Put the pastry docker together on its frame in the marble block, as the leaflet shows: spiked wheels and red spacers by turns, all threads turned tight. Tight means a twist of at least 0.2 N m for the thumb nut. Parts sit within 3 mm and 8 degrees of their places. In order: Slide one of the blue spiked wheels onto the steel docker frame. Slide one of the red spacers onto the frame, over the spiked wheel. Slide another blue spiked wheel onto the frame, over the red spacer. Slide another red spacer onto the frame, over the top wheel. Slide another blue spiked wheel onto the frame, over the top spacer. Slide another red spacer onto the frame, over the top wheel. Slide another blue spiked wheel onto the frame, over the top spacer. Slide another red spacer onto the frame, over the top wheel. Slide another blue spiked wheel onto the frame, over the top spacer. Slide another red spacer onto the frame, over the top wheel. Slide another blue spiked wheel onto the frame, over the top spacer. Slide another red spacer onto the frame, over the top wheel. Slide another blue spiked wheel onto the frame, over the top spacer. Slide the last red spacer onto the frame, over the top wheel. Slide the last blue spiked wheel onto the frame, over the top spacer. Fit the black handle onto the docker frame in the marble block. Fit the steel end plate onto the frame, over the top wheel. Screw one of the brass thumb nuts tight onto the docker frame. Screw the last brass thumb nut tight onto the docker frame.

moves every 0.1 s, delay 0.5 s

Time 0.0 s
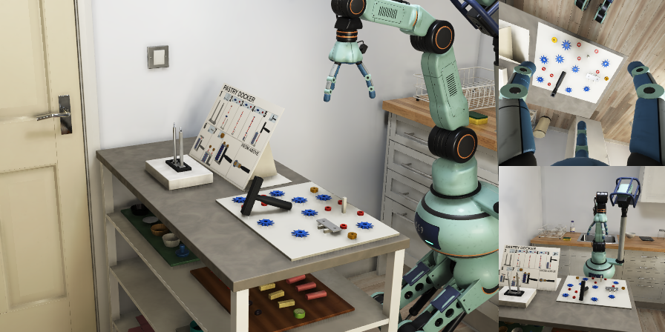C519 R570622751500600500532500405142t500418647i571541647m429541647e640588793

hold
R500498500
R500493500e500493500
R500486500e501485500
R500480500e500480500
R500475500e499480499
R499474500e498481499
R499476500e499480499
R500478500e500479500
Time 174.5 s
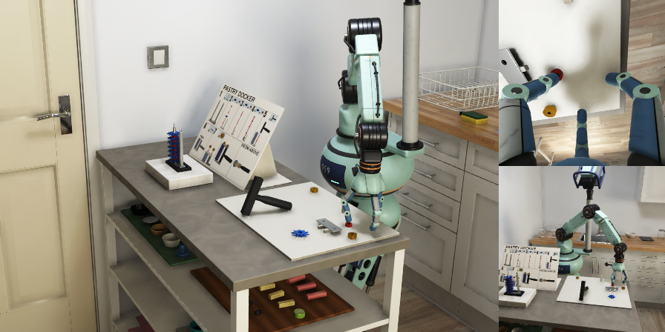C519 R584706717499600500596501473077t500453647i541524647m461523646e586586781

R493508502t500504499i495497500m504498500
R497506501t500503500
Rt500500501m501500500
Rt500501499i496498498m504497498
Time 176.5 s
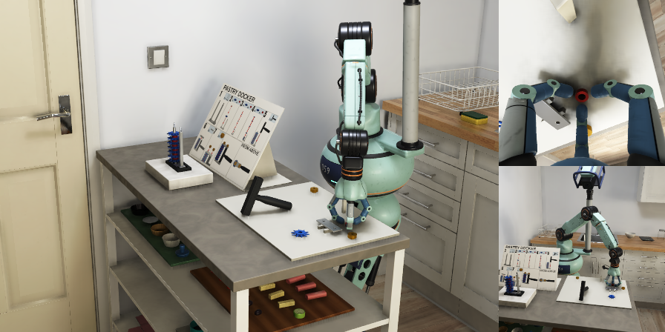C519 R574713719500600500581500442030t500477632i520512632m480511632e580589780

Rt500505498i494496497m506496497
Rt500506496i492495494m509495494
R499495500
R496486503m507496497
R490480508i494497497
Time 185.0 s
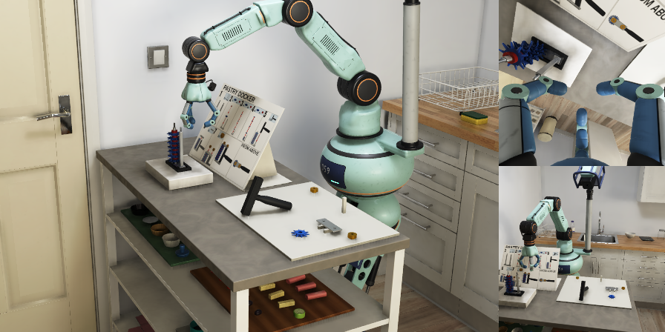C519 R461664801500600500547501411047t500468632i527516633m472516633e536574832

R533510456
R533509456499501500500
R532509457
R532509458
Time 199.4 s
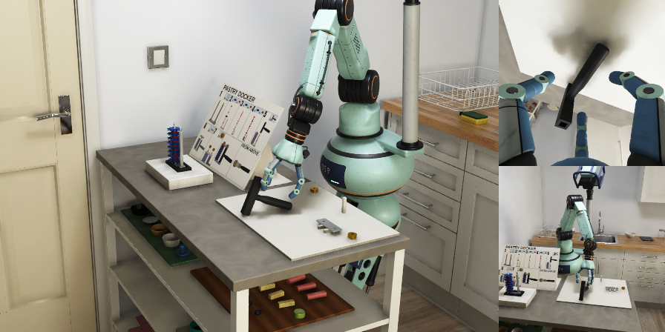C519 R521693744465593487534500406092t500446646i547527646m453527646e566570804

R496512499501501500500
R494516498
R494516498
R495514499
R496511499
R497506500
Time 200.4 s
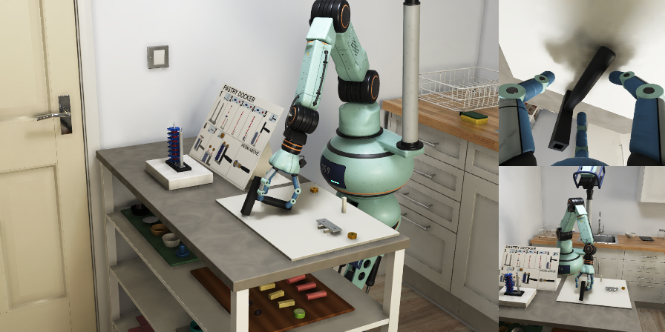C519 R518701743465593489533501406092t500446646i547527646m453527646e563575799

Rt500511503m510495501
Rt500510503i489494500m510495501
Rt500510502i490494500m509495501
Rt500514500m509495500
Rt500515499m509494500
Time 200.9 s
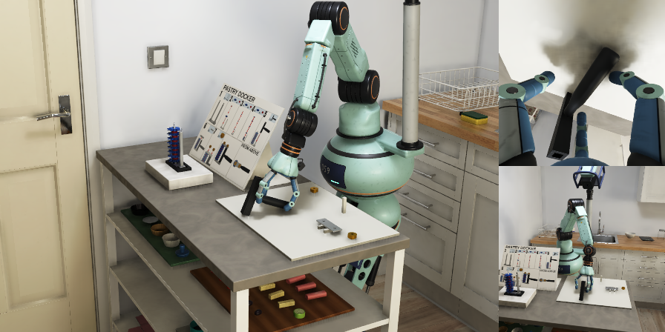C519 R517703744465593488533501406092t500446646i547527646m453527646e562576799

Rt500515498m509495499
Rt500515498
hold
Rt500508498
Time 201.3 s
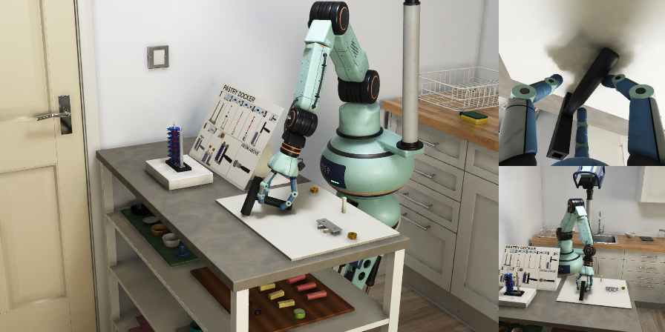C519 R517703743465593488533501406066t500460649i535520647m464521647e562576799

Rt500510497i499499500m503496500
Rt500512495i498497500m503494500
R500498499t500514494i498496500m504492499
R500490499t500514493i497493499m505489498
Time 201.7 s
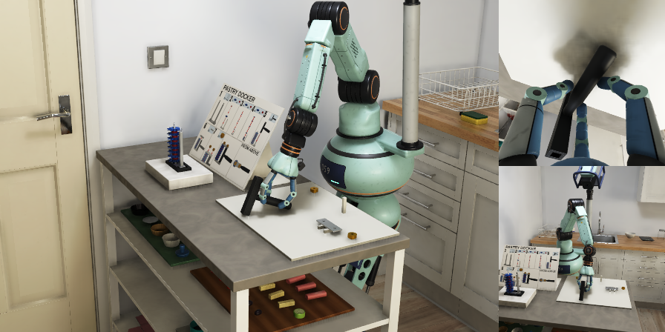C519 R517703743465593488533501406042t500479648i530517647m474515647e562576799

R500478500t500515492i497491498m506486496
R500464501t500515491i497488497m506485495
R500456501
R497456502
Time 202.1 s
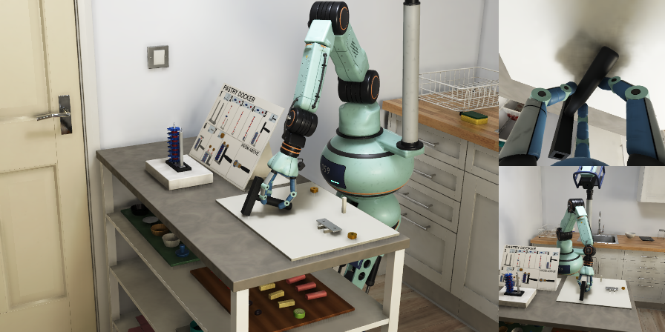C519 R517703743465593488533501406039t500483648i530519647m475517647e562576799

R494460505
R489467510501501500500
R483471515501504499500
R477475520501509498500
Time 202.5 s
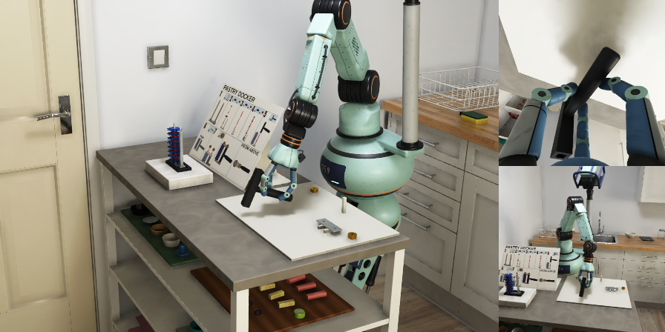C519 R517693743465593488533501406038t500484647i529519647m475516648e564571803

R472479525501515496500
R467483529501520495500
R462485533501524494500
R461486535500526494500
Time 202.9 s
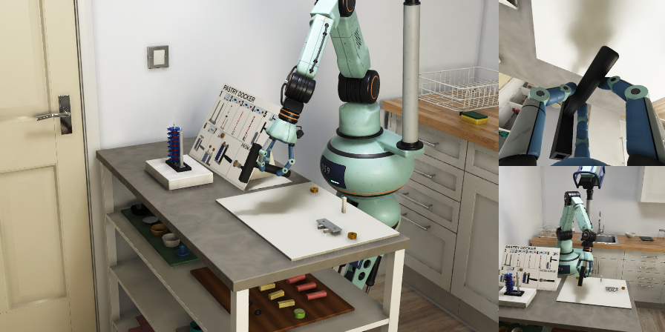C519 R515676746465593489532501405038t500483646i530517646m475516647e568563813

R460486536500527494500
R461486536499527494500
R460486536498527494500
R461486536498527494500
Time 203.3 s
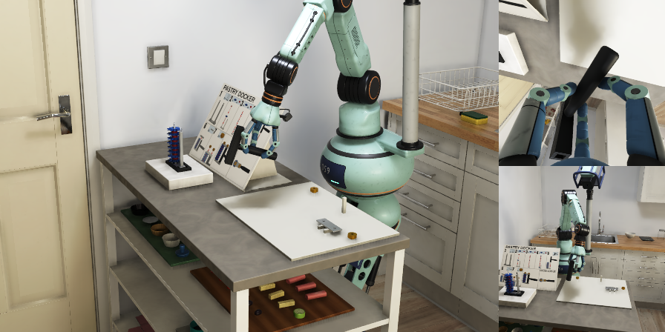C519 R503666757469595497512500401038t500483646i530517646m475516647e565561819

R461486536497527494500
R460487536496526495500
R460487536496526495500
R461487537496526496500
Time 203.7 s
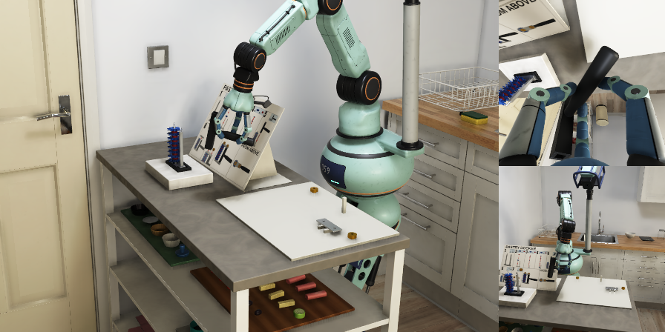C519 R486660772480598506472500404038t500483646i530517646m475516647e557564822

R461487537496525497500
R463490535496519498500
R467494532497512499500
R476500523
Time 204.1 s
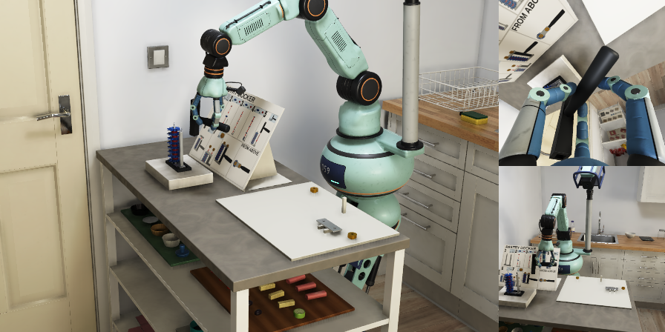C519 R468654788492599507436500423038t500483646i530517646m475516647e545569826

R486504513
R494504505501500500500
R498502502
hold
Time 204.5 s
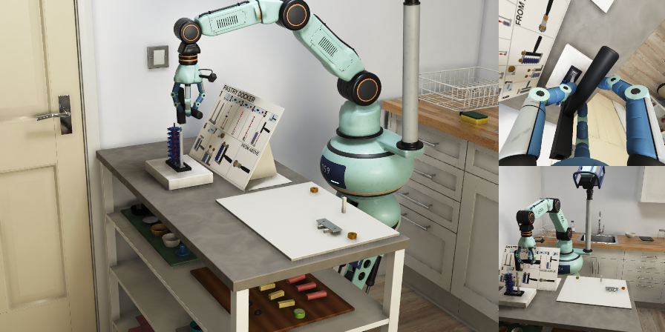C519 R451648804500600502413501451038t500483646i530517646m475515647e532578831

hold
hold
hold
hold
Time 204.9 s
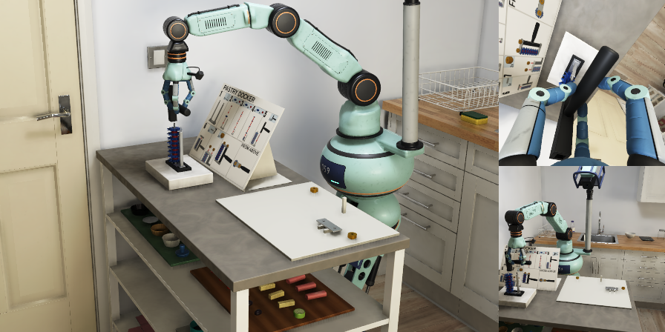C519 R444649810501600501411501455038t500483646i530517646m475516647e527583834

R505500496500500501500
R511501492499500503500
R515501489499500503500
R516501489499500503500
R512502490499500502500
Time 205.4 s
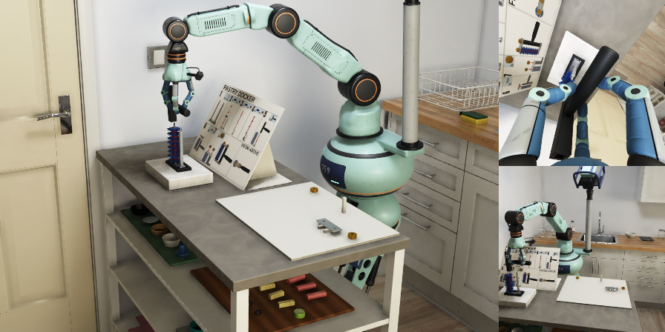C519 R444649811501600501411501455038t500483646i530517646m475516647e526583834

R509501493499500502500
R505500496
hold
R500500499
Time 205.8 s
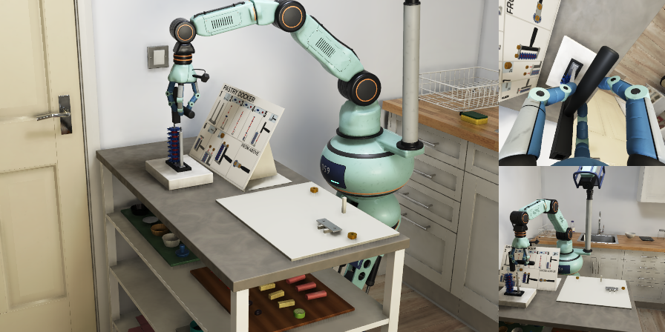C519 R448650807497600500411497455038t500483646i530517646m475516647e531578834

hold
hold
hold
R500501500
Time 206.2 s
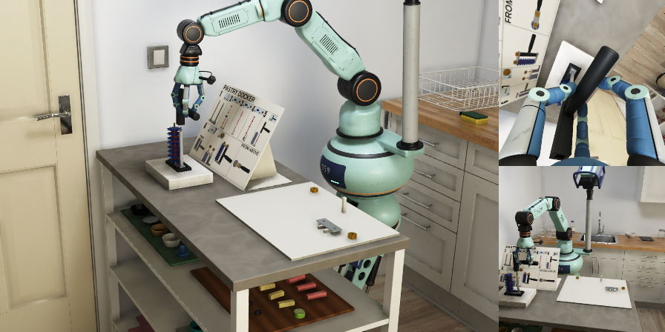C519 R452651804495600499411495455038t500483646i530517646m475515647e536574833

R500503500
R500504500
R500504500
R500505500
R501505500
R501505500
